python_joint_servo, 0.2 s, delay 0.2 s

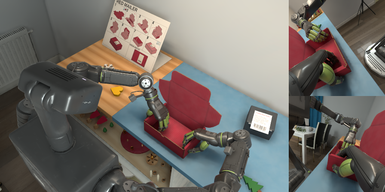R joints 57 31 -57 53 125 -97 -71, 463 -148 905, -48 36 -80, 0 91 41, 11, tips 17 38 122, 22 64 126, 4 63 124, -12 63 121, -27 64 109. L joints 74 29 -86 82 104 -64 -43, 471 51 882, -13 8 -99, 0 100 8, 49, tips 15 -13 125, 21 -77 125, 4 -79 125, -12 -73 121, -28 -75 109. Torso joints 438. Base. Camera -141 -454 1893, 51 47 -72, 68 -74 0
right.servo_j([0.999, 0.540, -0.988, 0.921, 2.179, -1.685, -1.231])
right.gripper.move(0.011)
right.move_thumb(0.017, 0.038, 0.122)
right.move_index(0.022, 0.064, 0.126)
right.move_middle(0.004, 0.063, 0.124)
right.move_ring(-0.012, 0.063, 0.121)
right.move_little(-0.027, 0.064, 0.109)
left.servo_j([1.294, 0.514, -1.506, 1.423, 1.816, -1.109, -0.746])
left.gripper.move(0.049)
left.move_thumb(0.015, -0.013, 0.125)
left.move_index(0.021, -0.077, 0.125)
left.move_middle(0.004, -0.079, 0.125)
left.move_ring(-0.012, -0.073, 0.121)
left.move_little(-0.028, -0.075, 0.109)
torso.move(0.438)
base.move(0.000, 0.000, 0.000)

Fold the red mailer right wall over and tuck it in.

right.servo_j([1.045, 0.553, -1.059, 0.973, 2.143, -1.647, -1.150])
right.gripper.move(0.000)
right.move_thumb(0.015, 0.058, 0.114)
right.move_index(0.020, 0.046, 0.119)
right.move_middle(0.004, 0.059, 0.123)
right.move_ring(-0.012, 0.060, 0.120)
right.move_little(-0.027, 0.063, 0.109)
left.servo_j([1.294, 0.512, -1.508, 1.421, 1.814, -1.110, -0.744])
left.gripper.move(0.047)
left.move_thumb(0.015, -0.015, 0.124)
left.move_index(0.021, -0.076, 0.125)
